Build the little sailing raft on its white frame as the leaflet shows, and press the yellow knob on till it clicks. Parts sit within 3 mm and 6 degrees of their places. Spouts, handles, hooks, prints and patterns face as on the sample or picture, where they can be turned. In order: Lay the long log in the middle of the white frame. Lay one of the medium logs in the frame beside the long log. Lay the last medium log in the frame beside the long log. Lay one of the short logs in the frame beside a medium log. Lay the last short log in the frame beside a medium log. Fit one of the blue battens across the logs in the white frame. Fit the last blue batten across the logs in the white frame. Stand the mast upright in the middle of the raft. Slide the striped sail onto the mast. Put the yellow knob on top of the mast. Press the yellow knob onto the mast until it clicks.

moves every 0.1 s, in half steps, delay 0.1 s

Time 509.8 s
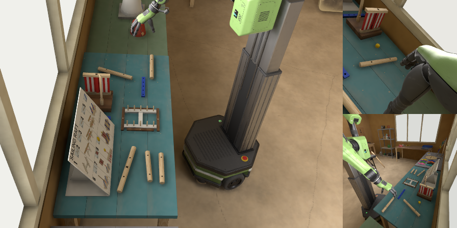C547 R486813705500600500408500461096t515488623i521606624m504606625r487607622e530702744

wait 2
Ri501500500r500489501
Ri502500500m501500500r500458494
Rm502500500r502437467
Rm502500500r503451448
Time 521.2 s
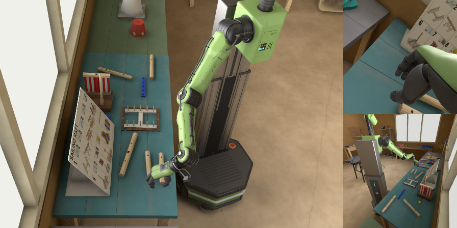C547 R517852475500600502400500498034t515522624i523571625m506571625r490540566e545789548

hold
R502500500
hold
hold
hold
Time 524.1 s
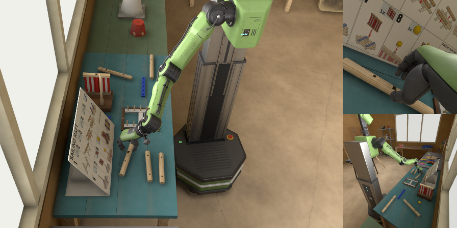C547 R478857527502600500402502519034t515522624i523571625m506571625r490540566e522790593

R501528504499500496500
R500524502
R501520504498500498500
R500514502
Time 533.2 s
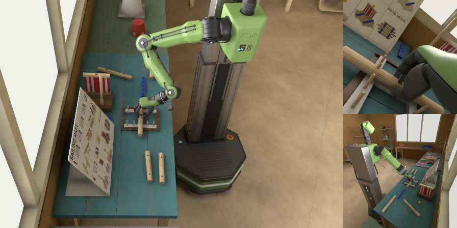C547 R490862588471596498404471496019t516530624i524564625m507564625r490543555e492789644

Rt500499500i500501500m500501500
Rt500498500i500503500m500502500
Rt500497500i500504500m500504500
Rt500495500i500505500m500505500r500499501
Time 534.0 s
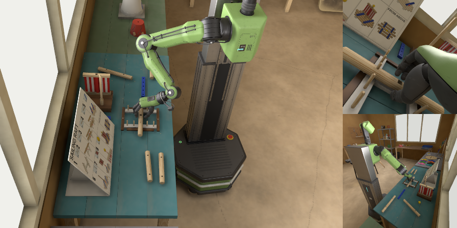C547 R490862588471596498404471496034t515523624i524571626m506571625r490541562e492789644

hold
Rr500500502
Rr500500501
Rr500500501
hold
R500498500
R500488500e500490500
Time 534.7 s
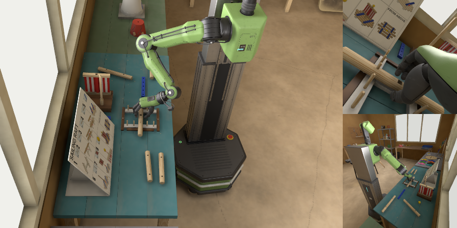C547 R490862588471596498404471496034t515522624i524571626m506571625r490540566e492789644

R500474500e500474500
R500458500e500460498
R500448500e497452496
R500444500e495448497
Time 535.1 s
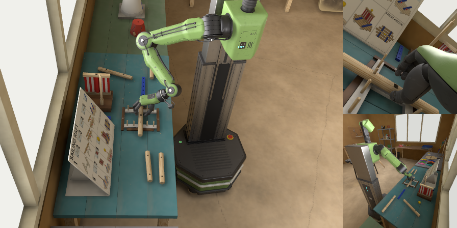C547 R490857588471596498404471496034t515522624i524571626m506571625r490540566e492784644

R500446500e497450496
R498454500e500454498
R498456500e500456500
R498458500e500458500
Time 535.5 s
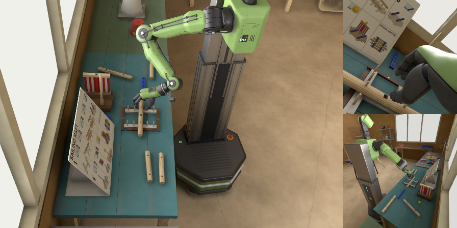C547 R490845588471596498405470496034t515522624i524571626m506571625r490540566e492770644

R500464500e503462504
R500480500
hold
hold
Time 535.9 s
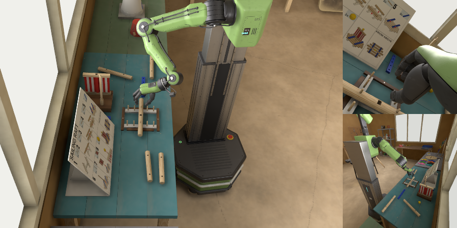C547 R490839588471596498404471496034t515522624i524571626m506571625r490540566e492765644

hold
hold
hold
B501500496
B503500489
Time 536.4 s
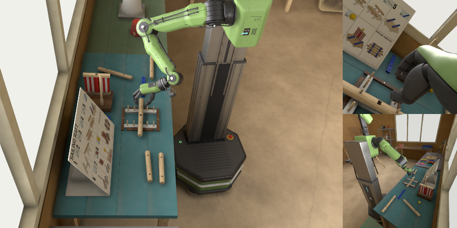C547 R490839588471596498404471496034t515522624i524571626m506571625r490540566e492765644

B505500479
R500500500 B507500470
B509500463
B511500456
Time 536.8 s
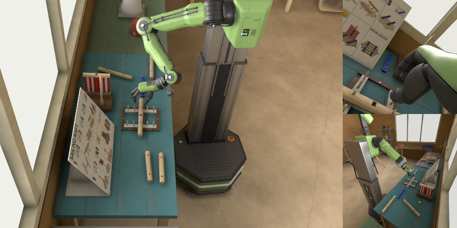C547 R487839593471596500404471502034t515522624i524571626m506571625r490540566e492765650

B513499449
R500500502 B515499442
B517499436
B518499430
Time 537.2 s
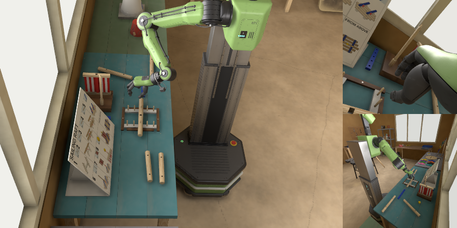C547 R479839606471596504406471516034t515522624i524571626m506571625r490540566e493765662

R500500500500502500500 B519498424
B520498420
B521498417
B521498414
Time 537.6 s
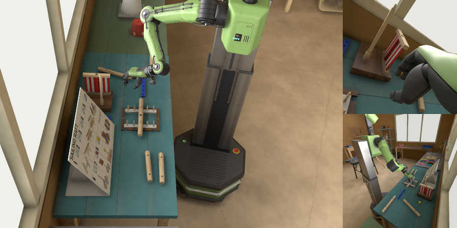C547 R473839623473596509410471534034t515522624i524571626m506571625r490540566e496766674

B522498412
B523497411
B523497411
B523497412
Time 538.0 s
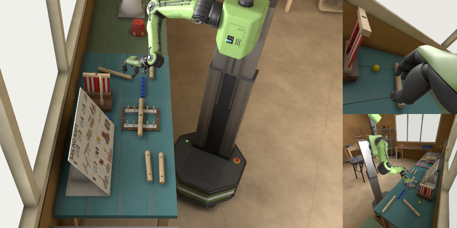C547 R469839648476596516422471555034t515522624i524571626m506571625r490540566e505766691

R500498502 B522497415
B522497417
B521497420
B521497424
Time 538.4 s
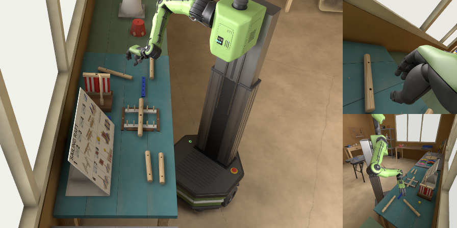C547 R473839677481596522440471575034t515522624i524571626m506571625r490540566e521765710

B519498428
B518498433
B517498438
R500500500 B516498443
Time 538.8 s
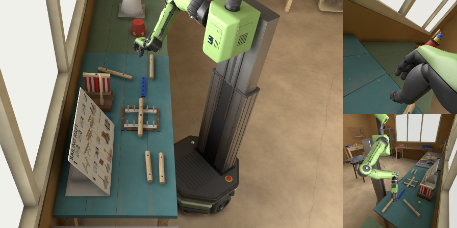C547 R481839697486596526458471586034t515522624i524571626m506571625r490540566e535765718

R498500498 B514498450
B512498456
B510498463
R500498500 B508498469
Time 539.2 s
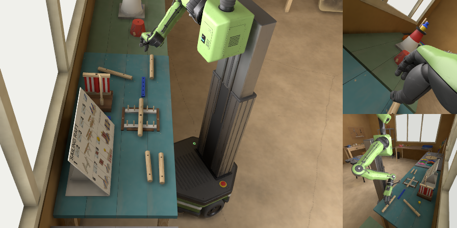C547 R488839708490596527470471591034t515522624i524571626m506571625r490540566e543766722

B506499476
B504499484
R498498498 B502499491
hold
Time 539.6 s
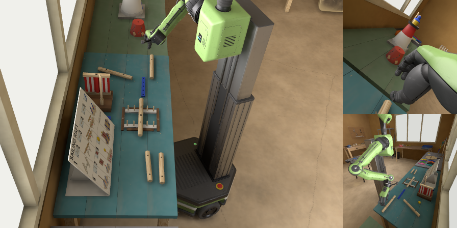C547 R493839714492596528477471593034t515522624i524571626m506571625r490540566e548766723

hold
R502500500
hold
hold
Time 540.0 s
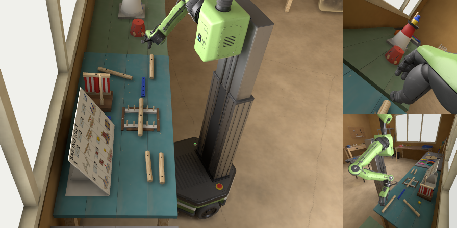C547 R493839714492596528478471593034t515522624i524571626m506571625r490540566e548766723

hold
R490502501500504502500 B500500500
R478506503499510506500
R462514503497520508500
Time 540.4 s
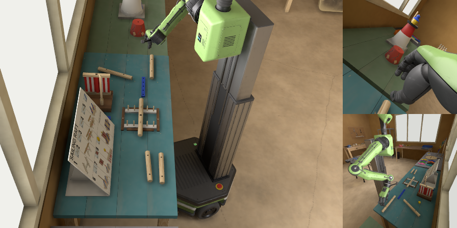C547 R492839714492596528479471593034t515522624i524571626m506571625r490540566e548767723

R448522501495528511500
R438526493491532509500
R433528481489532508500
R430530464485530506500
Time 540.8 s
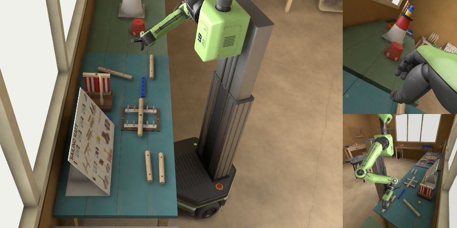C547 R482844714491596526499474596034t515522624i524571626m506571625r490540566e545780714

R428530450480528505500
R428526436478524501500
R431520427478520499500
R432514421478516499500
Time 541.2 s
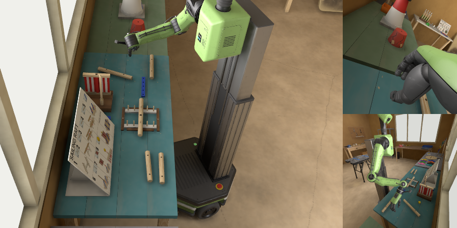C547 R464851701493599512523490597034t515522624i524571626m506571625r490540566e529797693

R436508418478512499500
R442502419480508499500
R449498425482504499500
R461496441486502498500
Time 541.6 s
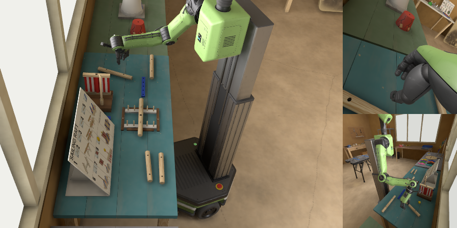C547 R452852685495600498530503595034t515522624i524571626m506571625r490540566e519800681

R476496461492502499500
R489498481496500501500
R497498494498500500500
hold
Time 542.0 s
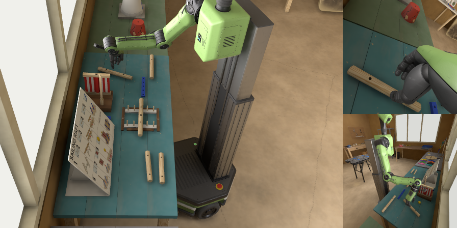C547 R447852676496599491531510594034t515522624i524571626m506571625r490540566e513800673

hold
R500508500
R500516500
R500524500498498500500
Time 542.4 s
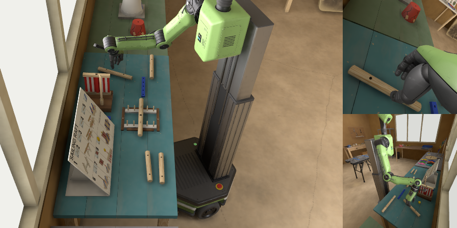C547 R447852676496599490532510594034t515522624i524571626m506571625r490540566e513800673

R500532500498498500500
R500536500498500500500
R500534500498500500500
R500528498498500500500
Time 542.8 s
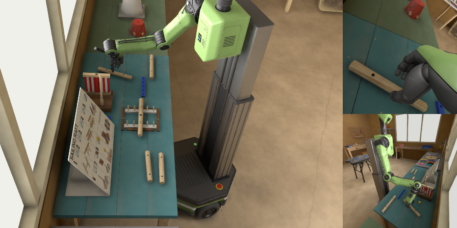C547 R447859676496599489531512594034t515522624i524571626m506571625r490540566e513801672

R502524500498500502500
R502520500
R502516500498500500500
R500510500
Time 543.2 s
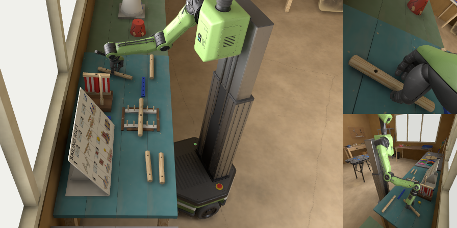C547 R447864676495599487531514594034t515522624i524571626m506571625r490540566e513801671

R498506500
hold
hold
R502500500
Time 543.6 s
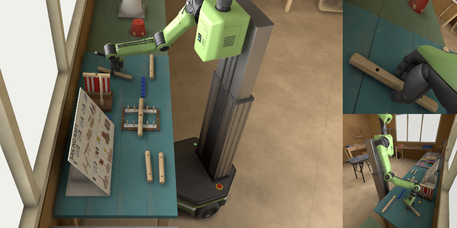C547 R446866676495599487531514594034t515522624i524571626m506571625r490540566e513801670

hold
Rt500505500i500495500m500496500
Rm500495500
Rt500505500i500494500m500495500
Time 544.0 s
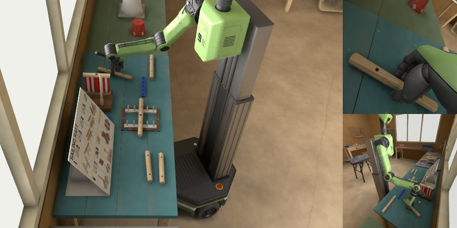C547 R447866676495599487531514594029t515525625i524569626m506569625r490540566e513801670

Rt500505500i500494500m500495500
Rt500505500i500494500m500495500
Rt499500500i500499500m500495500
Rt500505498i499497499m500499499
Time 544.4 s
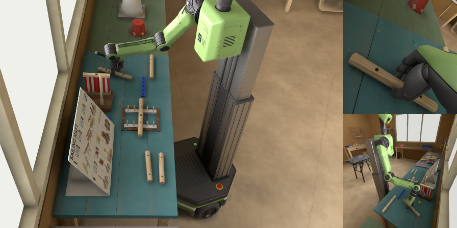C547 R447866676495599487531514594022t515527625i524564626m506564626r490540566e513801670

Rt501511497i499495498m500498498r500500497
Rt501516496i499494498m500496498
Rt501514496i499493498m500495498r500500497
Rm499494498r500500497
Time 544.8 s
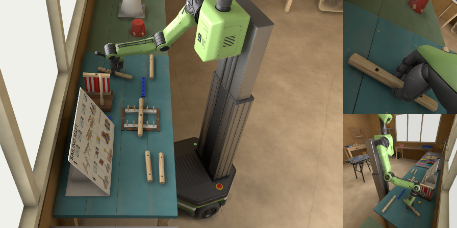C547 R447866676495599487531514594020t515529624i524563626m507564625r490540563e513801670

hold
Ri499492498r500500497
hold
R500496500r500501497
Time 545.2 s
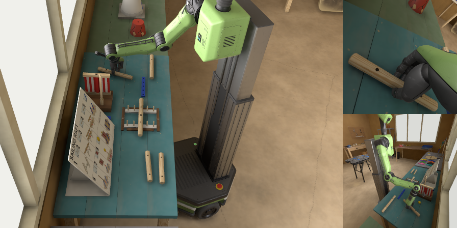C547 R447866676495599487531514594020t515529624i524563626m506564625r490540560e513801670

R500488500
R500476500502500500500
R500466498t502513497r500501498
R504454497504496499500
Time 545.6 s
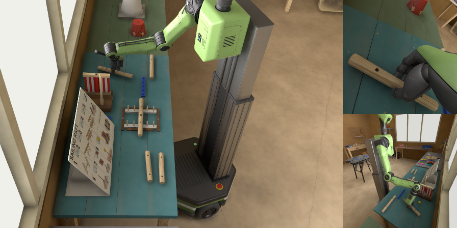C547 R447862676496599488531513594020t515529624i524563626m506564625r490541557e513801671

R512450496504492499500
R529460492502486500500
R548474485500478500500
R566484478500470500500
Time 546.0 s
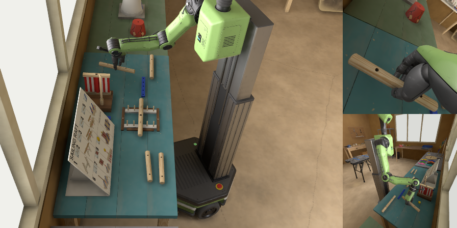C547 R451853674496599489523511597020t515529624i524563626m506564625r490542556e517802675

R577488475498466500500
R583488474496464499500
R585484472496466499500
R585480472494468499500
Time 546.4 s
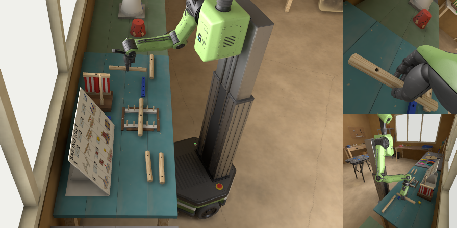C547 R468850669499599487497513599020t515529624i524563626m506564625r490542556e533804682

R579478473494470499500
R558482480496478499500
R536488487498488498500
R517494492498494498500
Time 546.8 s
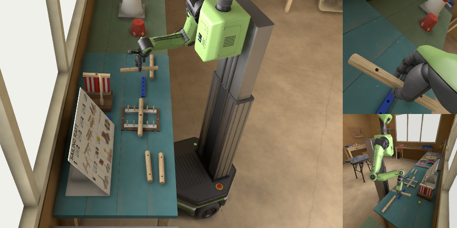C547 R483846665502599484479516596020t515529624i524563626m506564625r490542556e548803688

hold
hold
hold
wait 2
B499500503
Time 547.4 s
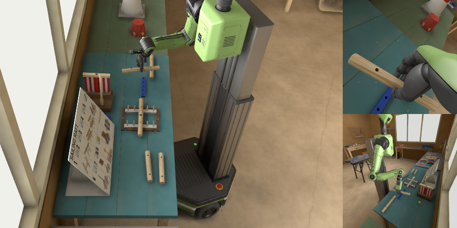C547 R485845664503599483477517596020t515529624i524563626m506564625r490542556e550803689

B497500510
B493500521
B490500533
B486499543
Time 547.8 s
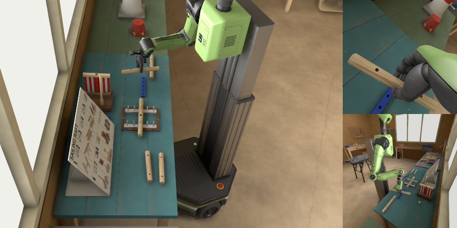C547 R484845662504599484474517595020t515529624i524563626m506564625r490542556e549803688

R500498498 B484499552
B481499559
B479499566
B477499571
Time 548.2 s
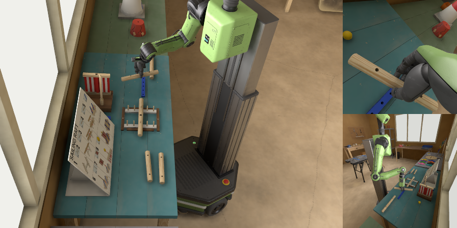C547 R484845649506599484460517590020t515529624i524563626m506564625r490542556e544803685

B476498575
B475498578
B475498578
B476498575
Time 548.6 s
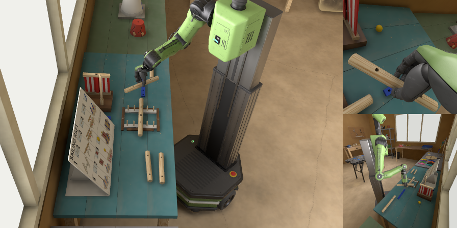C547 R488845630510599486440517578020t515529624i524563626m506564625r490542556e538803679

B477498573
B479498568
B480498563
B482499555
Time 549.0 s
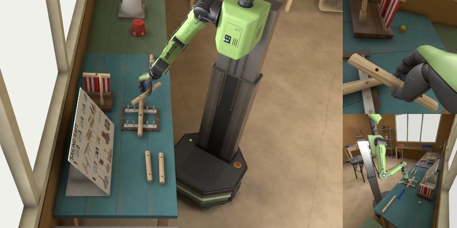C547 R496845613513599489424517563020t515529624i524563626m506564625r490542556e534803672

B485499546
B489499537
B492499528
B495499517
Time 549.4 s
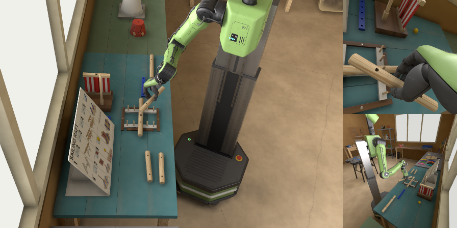C547 R503845604514599491416517552020t515529624i524563626m506564625r490542556e532803668

R500500502
R500500502
hold
hold
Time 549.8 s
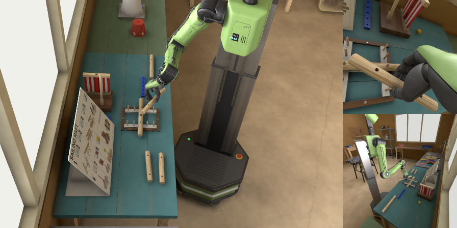C547 R505845602514599491415517549020t515529624i524563626m506564625r490542556e532803667

hold
hold
R493500495500496500500 B500500500
R486502490500490502500
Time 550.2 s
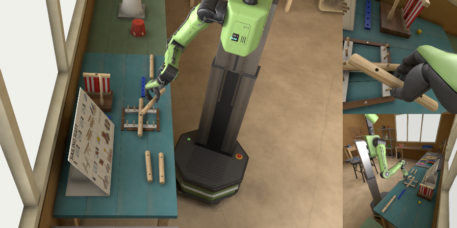C547 R505845602514599491414517549020t515529624i524563626m506564625r490542556e532803667

R475506481500482502500
R464508473501474504500
R457508470501470506500
R453506468501468506500
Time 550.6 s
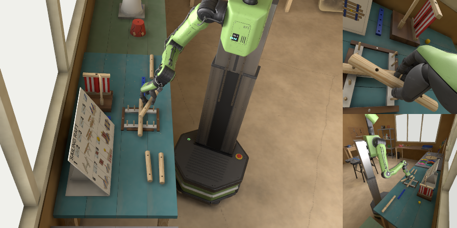C547 R498847597513599494407515535020t515529624i524563626m506564625r490542556e529802665

R451504469503466508500
R451504471503466508500
R452502473503470508500
R456500478503474508500
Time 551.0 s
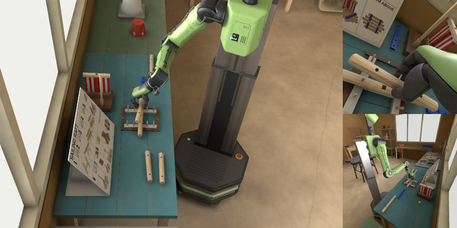C547 R486848590509600500401509509020t515529624i524563626m506564625r490542556e523800661

R467498484501480508500
R480498491501486506500
R491498495
R498498498
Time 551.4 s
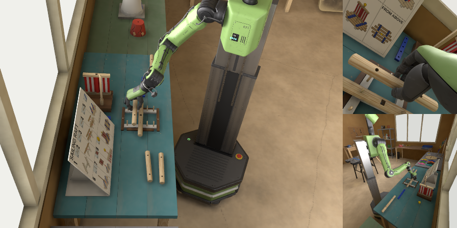C547 R481848588505600502400505497020t515529624i524563626m506564625r490542556e521799661

hold
hold
R500502500
R500506500i498491497m501494498r500501500
R502512500500500498500
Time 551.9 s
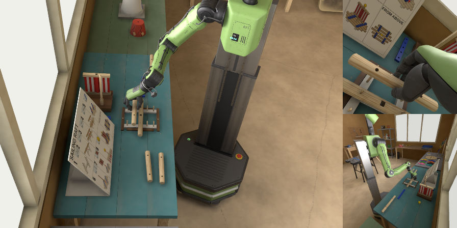C547 R481848588505600502400505498020t515529624i524563626m506564625r490542556e521799661

R502516502
R500522502500500498500
R498524500500500498500
R498526500497502496500
